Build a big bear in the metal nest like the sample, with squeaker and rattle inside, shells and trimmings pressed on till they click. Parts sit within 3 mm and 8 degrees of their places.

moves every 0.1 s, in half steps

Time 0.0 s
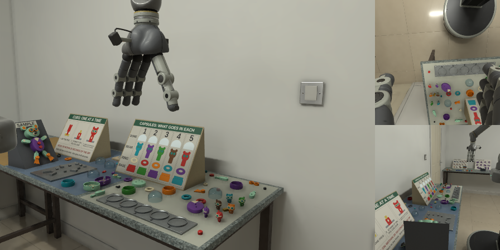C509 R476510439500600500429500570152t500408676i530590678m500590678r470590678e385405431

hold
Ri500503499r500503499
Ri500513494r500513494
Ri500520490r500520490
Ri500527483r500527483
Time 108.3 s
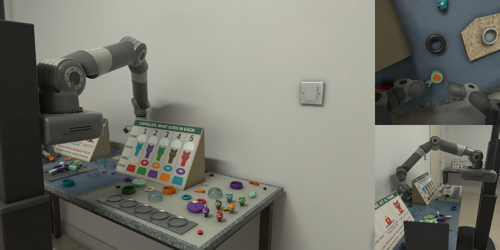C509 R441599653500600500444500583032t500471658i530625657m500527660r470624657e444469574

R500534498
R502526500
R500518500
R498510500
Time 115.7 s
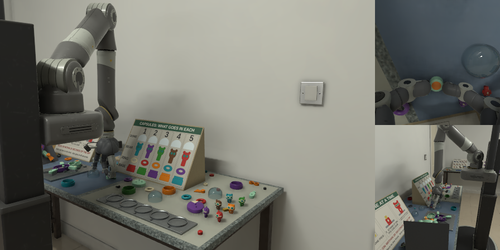C509 R415604578500600500444500583017t500477658i530616664m500518660r470615665e416437566

Rt500498500m500503500
Rt500496500m500504500
Rt500495500i500504497m500507500r500504497
Ri500506495r500507495
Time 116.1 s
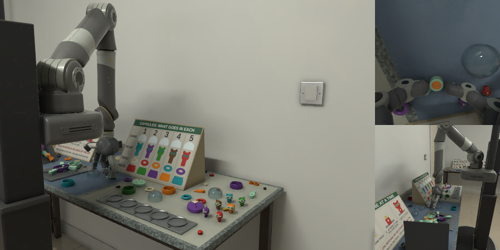C509 R415604578500600500444500583025t500474658i530617663m500522660r470616664e416437566

Ri500507495r500507494
Ri500505496r500505496
Rr500502498
Ri500501499r500505496
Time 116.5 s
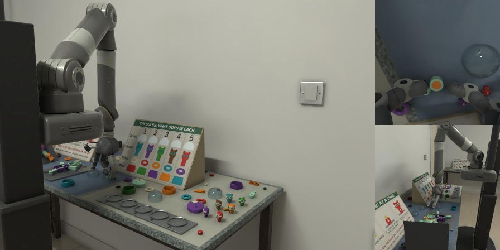C509 R415604578500600500444500583030t500472658i530624658m500525660r470622660e416437566

Rr500503497
hold
hold
R500486500m500501500
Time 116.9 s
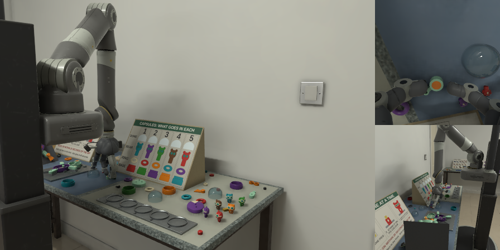C509 R415604578500600500444500583031t500471658i530624657m500526660r470624657e416437566

R500472500500498500500
R503464505502486500500
R502464511502472500500
R502470512500458502500e558484467
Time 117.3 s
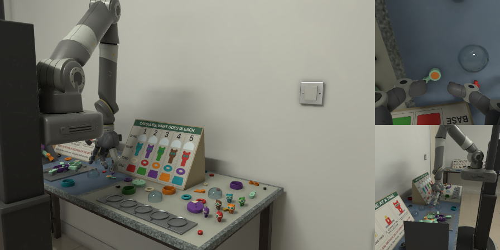C509 R415596580500600501432499573032t500471658i530624657m500526660r470625657e422431559

R503480507500448502500e557494473
R504488503500444502500e544498481
R498492500500442500500e537502486
R498494500502444500500e535502488
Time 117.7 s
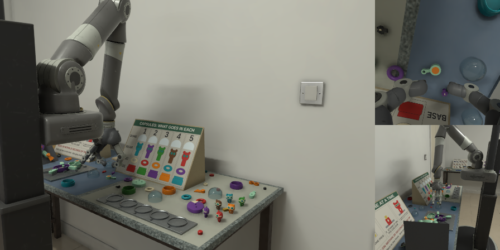C509 R415593581499600501407499537032t500471658i530624657m500526660r470625657e432430554

R502494500502444502500
R502494500500444502500
R500494500500444502500
R500494500500444502500
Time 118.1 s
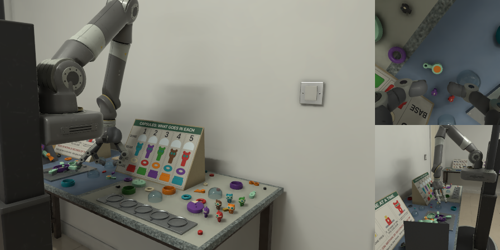C509 R415592581497600500400497493032t500471658i530624657m500526660r470625657e440431551

R500494500500444502500
R500494500500444502500
R500494500500444502500
R500494500500444500500
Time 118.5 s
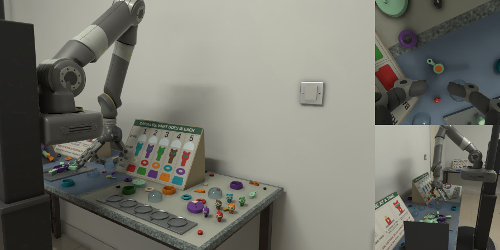C509 R415591581496600499410496456032t500471658i530624657m500526660r470625657e446433549

R500494500500442500500
R500496500498442502500
R502496498498446502500
R501498494500452500500
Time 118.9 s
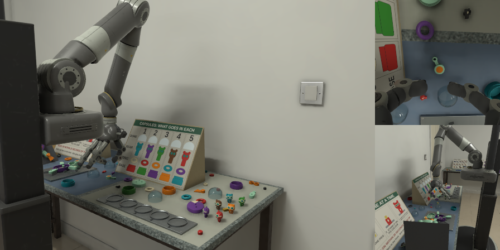C509 R416590580497600496441495419032t500471658i530624657m500526660r470625657e450435547

R497498491500460500500
R496502489500470500500
R500508490500480500500
R501512494
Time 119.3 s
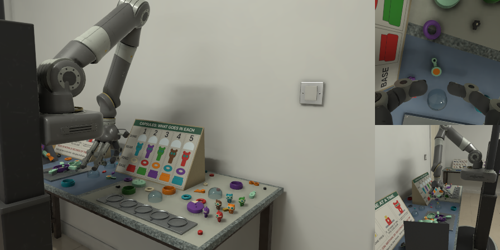C509 R415591578498600496460495409032t500471658i530624657m500526660r470625657e451435548

R500512498500498500500
hold
R500502500
hold
hold
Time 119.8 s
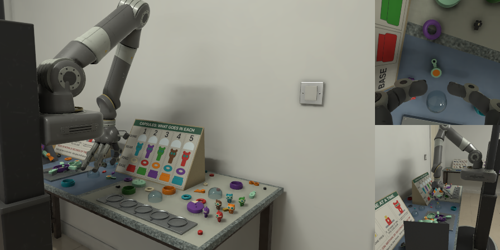C509 R415592578498600496460495409032t500471658i530624657m500526660r470625657e451436549

R500514500
R500530500
R498538500
R498540500500498500500
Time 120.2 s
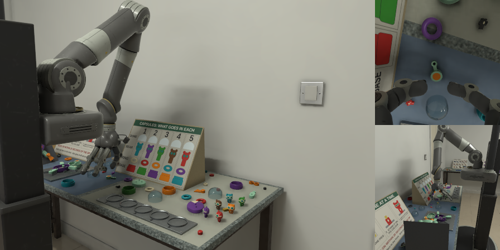C509 R415598578498600495460495409032t500471658i530624657m500526660r470625657e450440553

R500534498
R500526498
R500518500500500500500
R500510500
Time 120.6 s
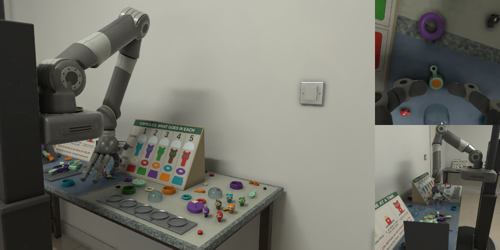C509 R415604578498600495461495408032t500471658i530624657m500526660r470625657e449445558

hold
hold
Rt500505500m500496500
Rm500495500
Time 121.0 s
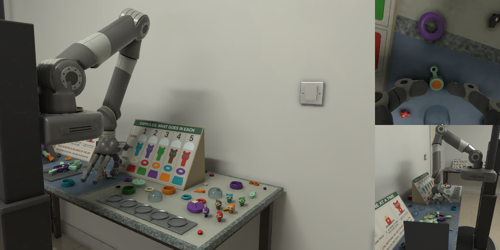C509 R415604578498600495460495408028t500473658i530624657m500525660r470625657e449445558

Rt500505500m500495500
Rm500495500
Rt500503500m500495500
Rt500503500m500495500
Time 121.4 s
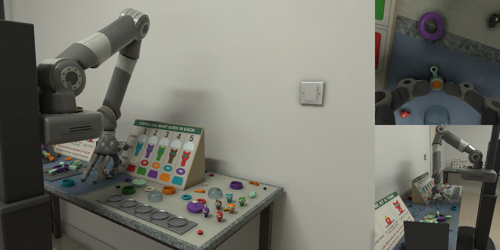C509 R415604578498600495460495408018t500477659i530624657m500518660r470625657e449445558

Rt500504499m500495500
Rt500500499m500499499
Ri500497503m500498498r500497503
Ri500495504r500494505
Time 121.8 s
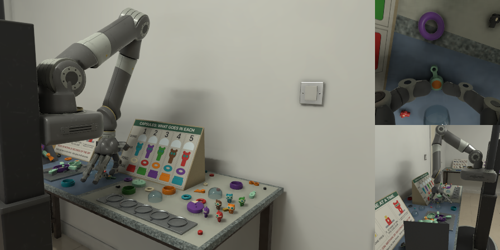C509 R415604578498600495460495408017t500477658i530623658m500518660r470624658e449445558

R500498500t500502499i500495504m500497499
R500494500
R500490500i500497503r500497503
R500484500
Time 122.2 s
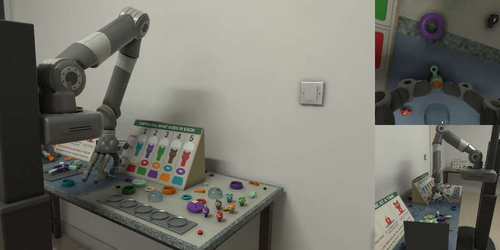C509 R415603578498600495460495408017t500477658i530619662m500518660r470619662e449444557

R500480498
R500478498i500501499r500501499
R500476500
R500480500
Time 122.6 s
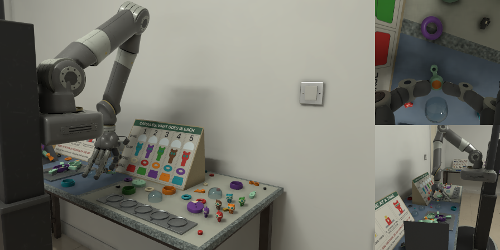C509 R415598578498600495460495408017t500478658i530616664m500518660r470616664e450440554

R500488500
R500494500
R500498500
hold
hold
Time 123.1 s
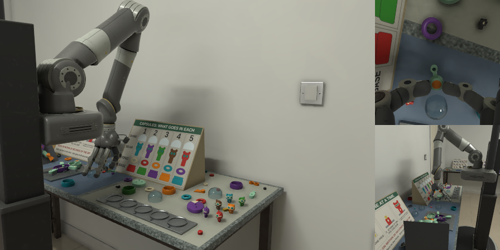C509 R415596578498600495460495408017t500478658i530616664m500518660r470616665e450439552

R500486502500502500500
R497472506500508500500
R491470515500520500500
R484474524500534500500
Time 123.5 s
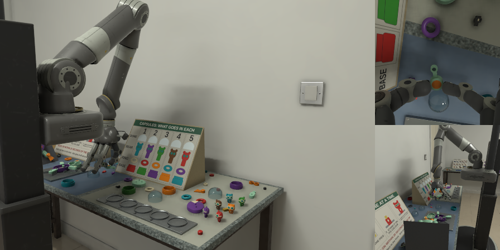C509 R414592579498600496453495412017t500478658i530616664m500518660r470616665e450436550

R477480527500548500500
R474486524500556500500
R472492524500558500500
R469498525500558500500
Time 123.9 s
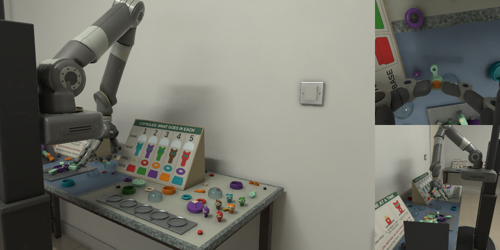C509 R408588585496600497422495438017t500478658i530616664m500518660r470616665e445434551

R471500526500558502500
R471500526500558502500e479502515
R471500526500558500500e473502518
R471500528500558500500e466500519
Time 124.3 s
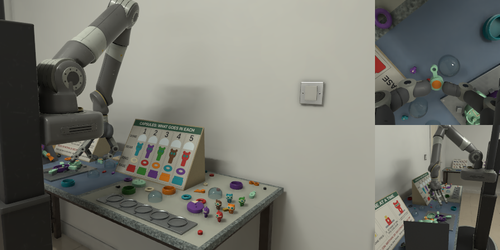C509 R402589591495600499402495479017t500478658i530616664m500518660r470616665e439434555

R471500528500560500500e465498516
R471500528500560500500
R473500528500558500500
R471498530502558500500
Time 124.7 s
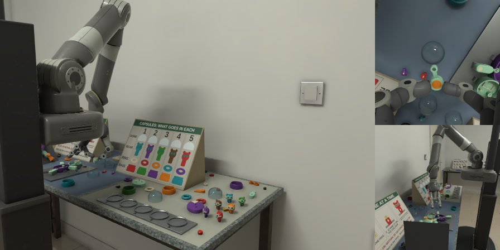C509 R395589598495600501403495525017t500478658i530616664m500518660r470616665e430434559

R471498528500558500500
R471500528500560500500
R471500528500560500500
R471500528500558500500
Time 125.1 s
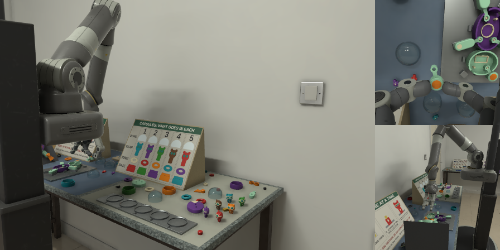C509 R389589603496600503422495562017t500478658i530616664m500518660r470616665e420434562

R471500528500558500500
R471500528502558500500
R471502528502558500500
R473504528500558500500
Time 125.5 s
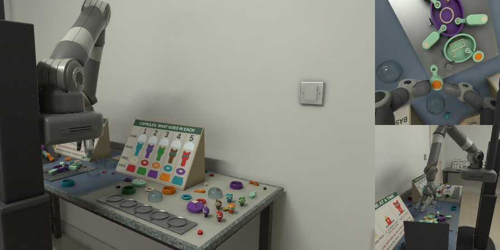C509 R383589610497600505457495590017t500478658i530616664m500518660r470616665e410435564

R476508524500550500500
R481512519500540500500
R486518514500530500500
R490522510500520500500
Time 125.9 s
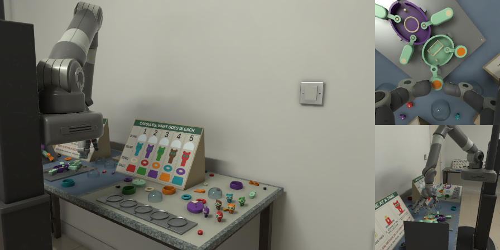C509 R378591615499600505493495600017t500478658i530616664m500518660r470616665e402438567

R495520505502510500500
R498514502
R500508498500500498500
hold
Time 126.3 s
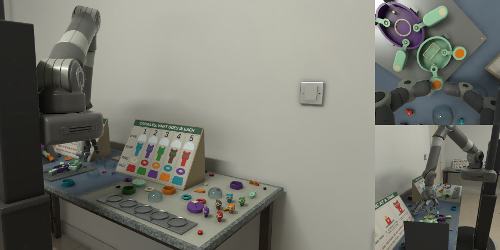C509 R377595616500600505500495600017t500478658i530616664m500518660r470616665e400440569

R500498500500500500500
hold
R500500498
R498502498500502500500
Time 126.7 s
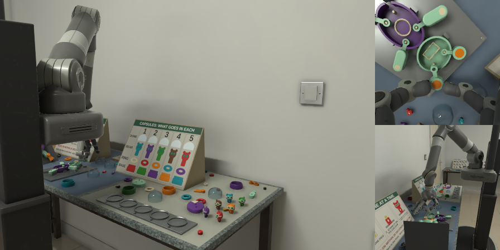C509 R377595616500600505500495600017t500478658i530616664m500518660r470616665e400440569

R498504498500506500500
R498504498
R500504498
R500508500
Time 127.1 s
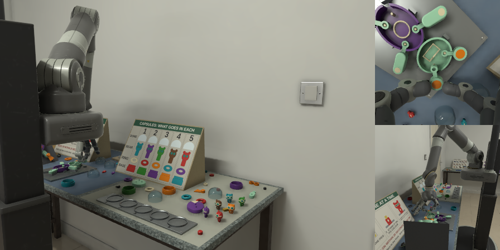C509 R376596615500600505502495600017t500478658i530616664m500518660r470616665e399441569

R500510500
R500510500
R500510500
R500508500
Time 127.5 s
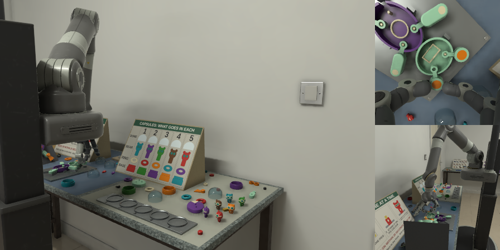C509 R376598615500600505502495600017t500478658i530616664m500518660r470616665e398442570

R500508498
R500506498
R500504500
hold
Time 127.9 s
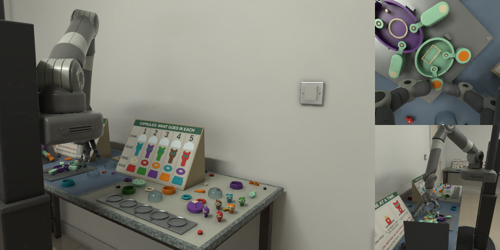C509 R376600615500600505502495600017t500478658i530616664m500518660r470616665e398443571

hold
hold
Rt500501500i500502499m500498499r500502499
Rt500499500i500501500m500499500r500501500
Rt500498500m500502500
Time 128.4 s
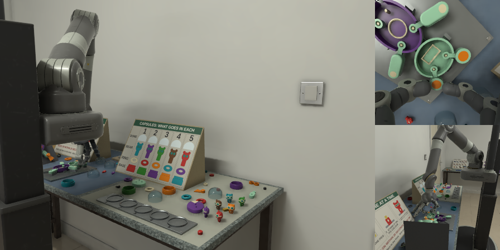C509 R376600615500600505502495600017t500477658i530617664m500518660r470617664e398443571

Rt500497500m500503500
Rt500494500i500501499m500509500r500501499
Rt500496500i500505496m500507500r500505496
Ri500506495r500506495
